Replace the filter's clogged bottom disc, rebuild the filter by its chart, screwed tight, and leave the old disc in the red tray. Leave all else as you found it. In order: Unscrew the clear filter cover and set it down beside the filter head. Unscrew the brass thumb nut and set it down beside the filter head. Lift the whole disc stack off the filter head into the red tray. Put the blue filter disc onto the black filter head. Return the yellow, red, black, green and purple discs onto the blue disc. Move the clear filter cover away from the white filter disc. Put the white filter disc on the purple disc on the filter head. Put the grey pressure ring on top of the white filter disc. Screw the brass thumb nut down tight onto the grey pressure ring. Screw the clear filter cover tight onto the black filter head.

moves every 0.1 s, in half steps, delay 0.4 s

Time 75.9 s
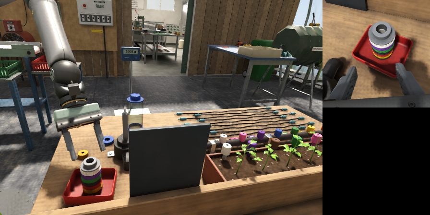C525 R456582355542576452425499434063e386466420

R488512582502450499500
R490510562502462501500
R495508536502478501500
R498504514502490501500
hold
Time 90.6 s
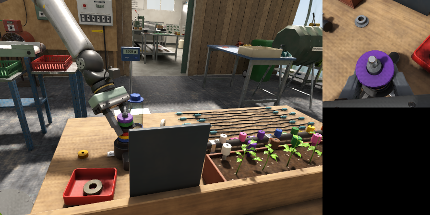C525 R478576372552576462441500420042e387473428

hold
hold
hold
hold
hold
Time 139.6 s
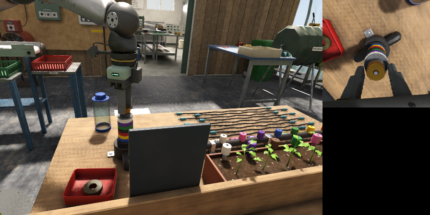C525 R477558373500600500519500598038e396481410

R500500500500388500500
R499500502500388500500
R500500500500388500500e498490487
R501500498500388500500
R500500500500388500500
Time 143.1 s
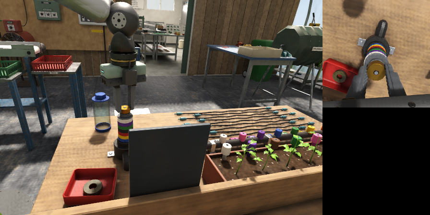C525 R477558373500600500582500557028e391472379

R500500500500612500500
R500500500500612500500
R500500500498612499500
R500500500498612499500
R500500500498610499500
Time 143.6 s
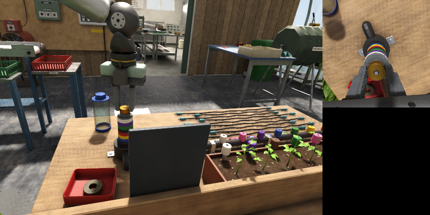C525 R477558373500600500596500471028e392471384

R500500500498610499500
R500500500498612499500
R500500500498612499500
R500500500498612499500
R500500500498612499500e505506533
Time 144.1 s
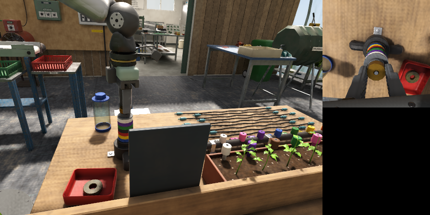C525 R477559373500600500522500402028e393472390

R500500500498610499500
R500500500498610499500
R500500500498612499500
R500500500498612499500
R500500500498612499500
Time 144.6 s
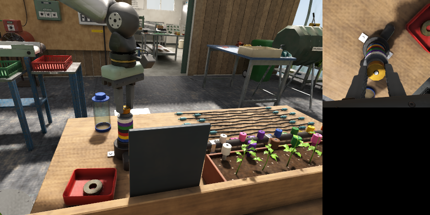C525 R477559373500600501426500433028e394473397

R500500500498612499500
R500500500498612499500
R500500500500612500500
R500500500500612500500
R500500500498612499500
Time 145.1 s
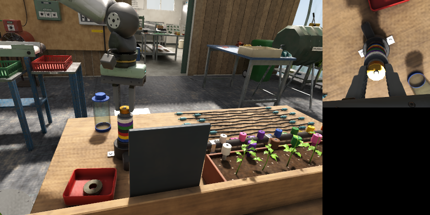C525 R477559373500600500405500532028e395476403

R500500500498612499500
R500500500498610499500e506520523
R500500500498582499500
R500500500498536499500
hold
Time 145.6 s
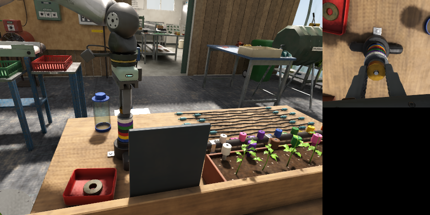C525 R477559373500600500482500598028e396479408

hold
R500500500500500500510
hold
hold
hold
R500500500498490499500
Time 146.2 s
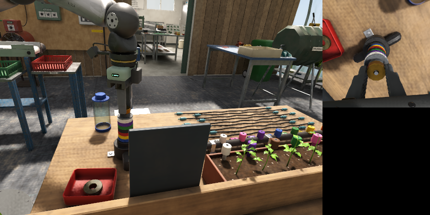C525 R477559373500600500518500598028e396481410

R500500500500450500500
R500500500499408502500
R501500498500390500500
R499500502500388500500
R498500499500388500500
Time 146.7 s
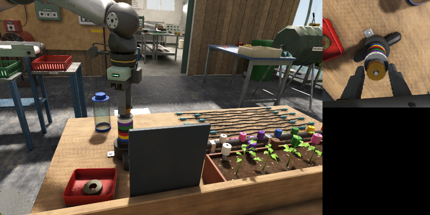C525 R477559373500600500516500599038e396481410

R500500500502390501500
R500500500501390502500e499492483
R500500500500388500500
R500500500500388500500
R501500498500388500500
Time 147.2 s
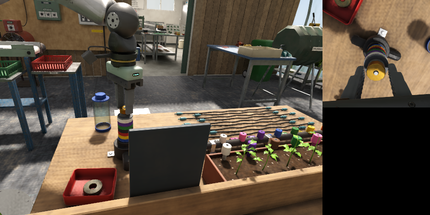C525 R477559373500600500420500560038e395476404

R502500501500388500500
R500500500500390500500
R500500500499390502500
R500500500499388502500
R500498500500388500500
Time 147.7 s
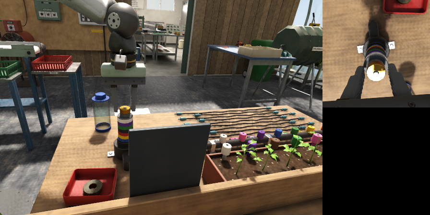C525 R477559373500600500408500460038e394474399

R500498500502390501500
R500500500501390502500
R500502500500388500500
R500500500500388500500e496498484
R500500500500390500500
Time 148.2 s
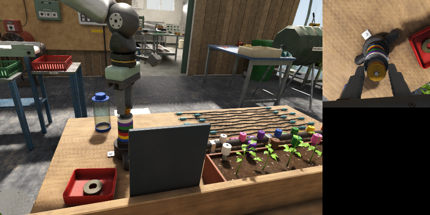C525 R477559373500600500489500401038e393472392

R500502500500390500500
R500500500500388500500
R500498500500388500500
R500500500500388500500
R500500500500388500500
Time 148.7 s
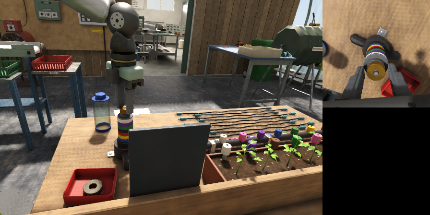C525 R477559373500600500581500442038e392471386

R500500500500400500500
R500500500500442500500
R500500500500480500500
hold
hold
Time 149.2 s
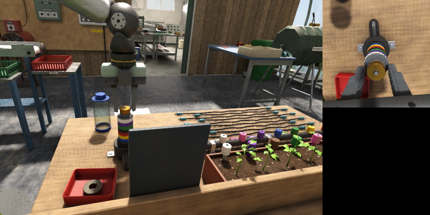C525 R477559373500600500591500542038e391471379

R500500500500502500462
hold
hold
hold
R499500502500510500500
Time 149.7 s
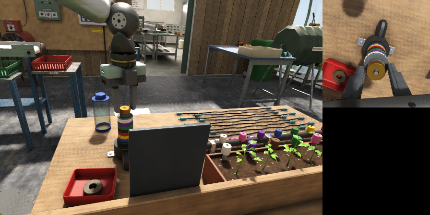C525 R477559373500600500582500557038e391471379

R499500502500550500500
R499500502500590500500
R499500502500606500500
R499500502500608500500
R499500502500608500500
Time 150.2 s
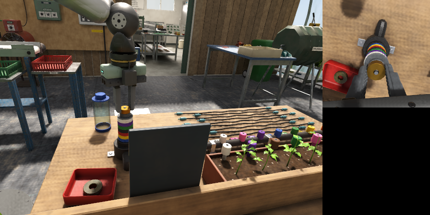C525 R477559373500600500591500542028e391471380

R500500500500608500500
R502500501500608500500
R502500501500610500500
R502500501498610499500
R502500501498608499500
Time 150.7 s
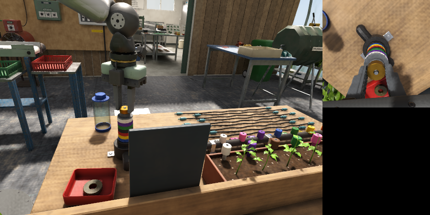C525 R477559373500600500589500454028e392471385

R502500501499608498500
R502500501498608499500
R502500501498608499500e505508531
R502500501498608499500
R500500500498608499500
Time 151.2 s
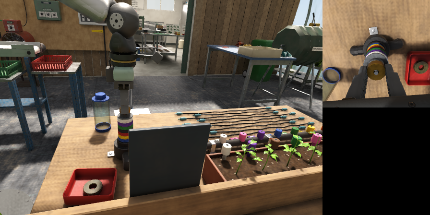C525 R477559373500600500495500400028e393472392

R500500500498610499500
R500500500498610499500
R500500500498608499500
R500500500498608499500
R500500500498606499500
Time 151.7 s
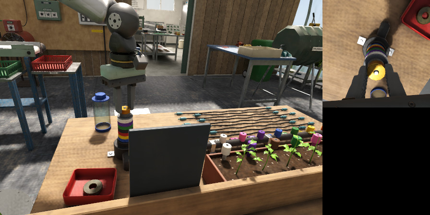C525 R477559373500600500412500452028e394474399

R500500500498590499500
R500500500500572500500
R500500500500556500500
R500500500500542500500
R500500500500528500500
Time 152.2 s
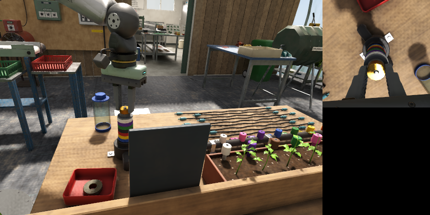C525 R477559373500600500411500545028e395476404

R500500500500518500500
R500500500500510500500
hold
hold
R498500499500504500516
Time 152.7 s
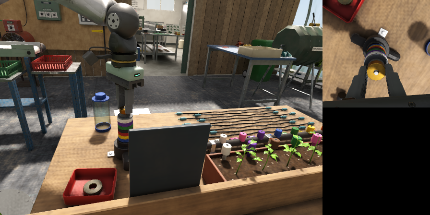C525 R477559373500600500432500573028e396478405

hold
R500500500
hold
R500496500
R500478500
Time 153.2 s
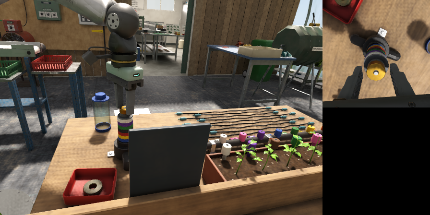C525 R477559373500600500434500575044e395477406

R497462503500496500500
R487462517500480500500e482472518
R473470534500462500500
R463476547500448500500
R457480554500440500500
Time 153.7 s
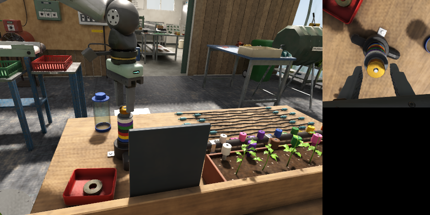C525 R477554374500600500433500574044e395476406

R456486556499436502500
R456490558499436502512
R454496555500436500500
R454500557500436500500
R456508558499436502500
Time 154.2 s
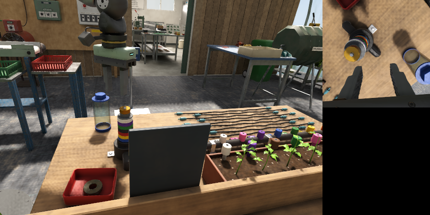C525 R467548386500600500406500534044e385462413

R456512558499436502500
R457516552500440500500
R461518547502446501500
R470514537501458502500
R482510526500472500500
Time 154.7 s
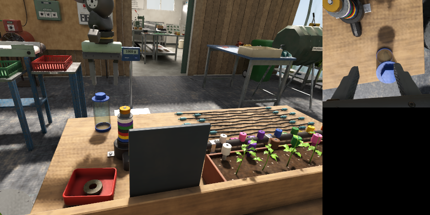C525 R454549402500600500403500474056e374452418

R492504512500488500500
hold
R501500498500500500500
hold
hold
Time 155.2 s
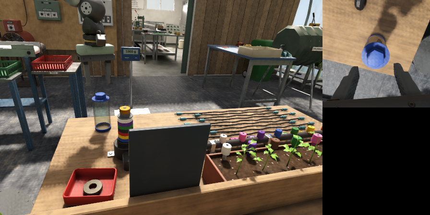C525 R447552410500600500418500443056e370448418

R501516498
R504532495
R506538493
R506536495
R501532498
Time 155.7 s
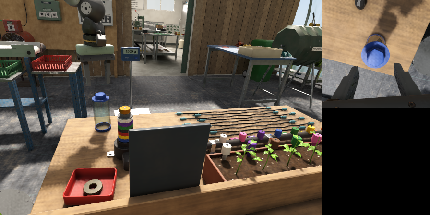C525 R447554410500600500418500443056e370448418

R500528500
R500516500
R500506500500498500500
hold
R500498500500500500460
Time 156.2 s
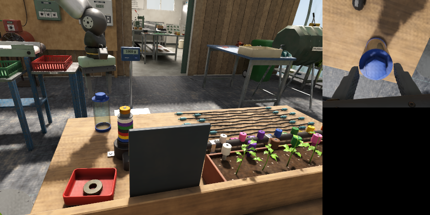C525 R448563409500600500418500443056e375452419

R500498500500500500460
R500500500500500500462
hold
hold
hold
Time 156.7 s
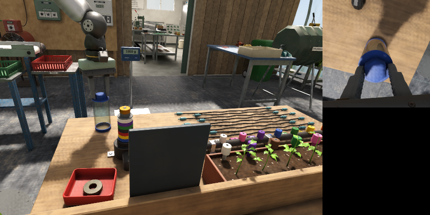C525 R448564409500600500418500443032e375453419

R500482500500486500500
R502462499500470500500
R507442492500454500500
R513432483500440500500
R523428471500434500500
R530430463499432502500
R533432458499432502500
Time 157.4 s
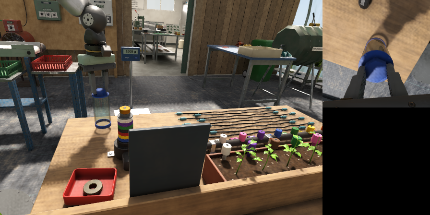C525 R449556409500600500432500427032e373450416

R534432456500432500500
R534434456500432500500
R536434456500430500500
R536438456502432501500
R537444453502432501500
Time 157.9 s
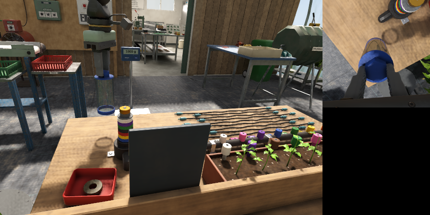C525 R457537399500600500489500401032e372447405

R541458447500430500500
R544472444500432500500
R544486442500436500500
R544498444501442498500
R533514460501458498500
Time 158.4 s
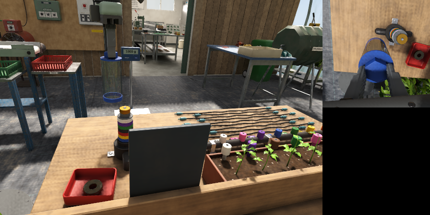C525 R466522387499600500547501412032e376450397

R519530478500476500500
R507542492
R501548498
R500558500
R500566500e506508508
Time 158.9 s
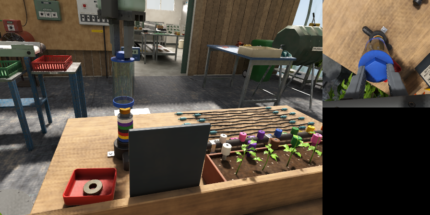C525 R476523374499600500585501447032e387463386

R500572500
R499568502
R500554500
R498540499
R498528499
